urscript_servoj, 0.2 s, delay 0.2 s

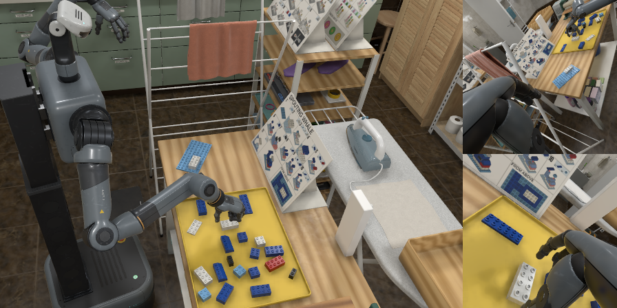R joints -19 42 -2 123 18 -66 38, 457 -400 861, 0 0 -100, 96 -29 0, 49, tips 17 2 124, 28 91 125, 6 44 75, -13 40 67. L joints -29 63 78 132 125 -106 -20, 280 410 1204, 0 0 -100, -66 75 0, 96, tips 17 13 122, 29 -106 123, 6 -107 125, -18 -107 121. Torso joints 687. Base. Camera -72 -1281 2129, 37 63 -68, 89 -44 7
servoj([-0.3318, 0.7347, -0.0314, 2.1485, 0.3159, -1.1467, 0.6638]) # right
rq_move(125) # right
set_thumb([0.017, 0.002, 0.124]) # right
set_index([0.028, 0.091, 0.125]) # right
set_middle([0.006, 0.044, 0.075]) # right
set_ring([-0.013, 0.040, 0.067]) # right
servoj([-0.5004, 1.0969, 1.3571, 2.2961, 2.1744, -1.8483, -0.3515]) # left
rq_move(0) # left
set_thumb([0.017, 0.013, 0.122]) # left
set_index([0.029, -0.106, 0.123]) # left
set_middle([0.006, -0.107, 0.125]) # left
set_ring([-0.018, -0.107, 0.121]) # left
set_torso([0.687])
set_base([0.000, 0.000, 0.0000])

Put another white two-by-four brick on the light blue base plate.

servoj([-0.3288, 0.7020, -0.0777, 2.0907, 0.2637, -1.0899, 0.6679]) # right
rq_move(136) # right
set_thumb([0.017, 0.005, 0.124]) # right
set_index([0.027, 0.087, 0.125]) # right
set_base([0.000, 0.000, 0.0005])
